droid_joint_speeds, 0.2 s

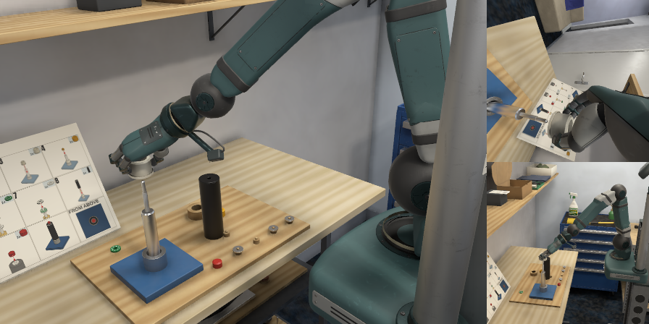R joints -32 5 128 -9 -59, 521 258 282, 69 -18 -70, 26 96 0, 37, tips 15 19 124, 21 71 125, 4 72 125. Torso joints 655. Base. Camera -250 625 665, 70 -57 -43, -65 -76 -5

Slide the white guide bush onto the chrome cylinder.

[0.01, 0.21, -0.10, 0.15, 0.21, 0.77, -0.007, 0.010, -0.005, 0.003, 0.005, 0.000, 0.000, 0.000, 0.000, 0.000, 0.000, 0.000, 0.00]
